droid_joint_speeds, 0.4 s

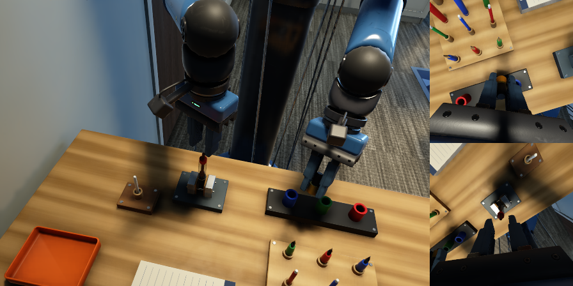R joints -37 -1 103 0 -102 -128, 359 -5 164, 0 0 -100, -25 -97 0, 28. L joints -1 -32 115 0 -58 164, 325 210 115, 42 -1 -91, -26 -96 -11, 20. Torso joints 835. Base. Camera 721 149 580, -65 -24 -73, -40 91 6

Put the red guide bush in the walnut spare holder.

[0.00, -0.01, -0.02, 0.00, 0.03, 0.00, 0.70, -0.01, -0.01, 0.00, -0.01, 0.01, 0.02, 1.00, 0.000, 0.000, 0.000, 0.000]
